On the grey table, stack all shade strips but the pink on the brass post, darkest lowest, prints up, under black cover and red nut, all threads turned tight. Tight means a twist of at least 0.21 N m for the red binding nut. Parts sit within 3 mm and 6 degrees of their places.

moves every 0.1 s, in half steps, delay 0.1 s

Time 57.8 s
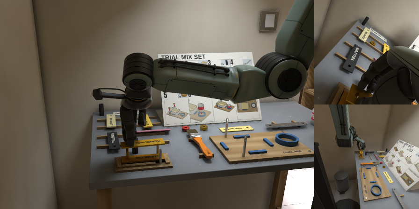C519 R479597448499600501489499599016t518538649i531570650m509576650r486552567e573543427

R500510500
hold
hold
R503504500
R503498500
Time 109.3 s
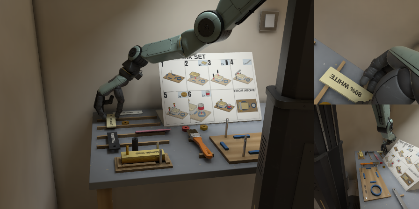C519 R452611532501600498401500484029t520532649i531581650m508579650r487549580e543520494

Rt500505500i500496500m500495500
Rt500504500i500496500m500495500
Rt500505500i500496500m500495500
Rt500505500i500496501m500498500
Rt500500499i500496500m500499499
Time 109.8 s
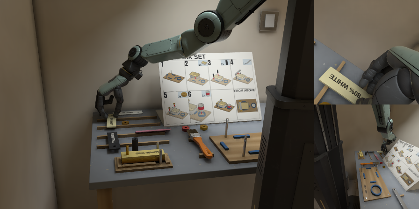C519 R452611532501600498401500484019t520537649i531576650m508574651r487549580e543520494

Rt500500499i500495500
Ri500494499m500499499
Ri500495500
Rt500502500i500499500
Rt500506499i499498499m500498499r500500499
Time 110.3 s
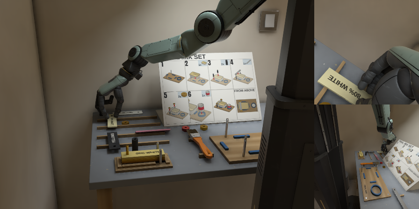C519 R452611532501600498401500484017t519536649i531569650m508573650r487549580e543520494

Rt501511497i499497498m500496498r500500496
Rt501513497i499495498m500494498
Rr500500496
R500498500t502512497r500500497
R500494500r500500497
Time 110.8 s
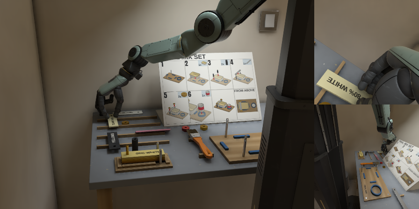C519 R452611532501600498401500484016t518537649i531569650m508574650r487549575e544520494

R500484500r500501497
R500470500
R501456499500498500500r500501497
R501442496
R503438489500494500500r500501497
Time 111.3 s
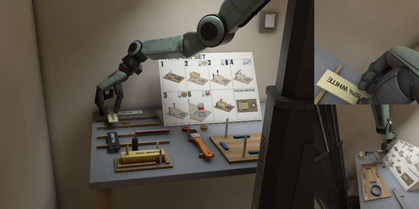C519 R452604532501600498401500484016t518537649i531569650m508574650r487550571e546523492

R508444473499484499500
R511460454499470499500
R515480435499458499500r500501499
R518494421499450499500
R520502414499446499500
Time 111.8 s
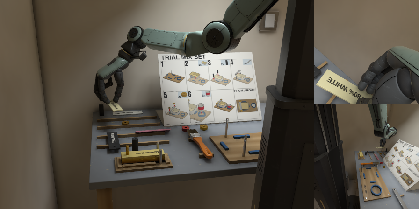C519 R455592520501600499409501459016t518537649i531569650m508574650r486551568e549528487

R521504410499444499500
R520504408499442499500
R521504410499442499500
R521504410497442497500
R523504408497442497500
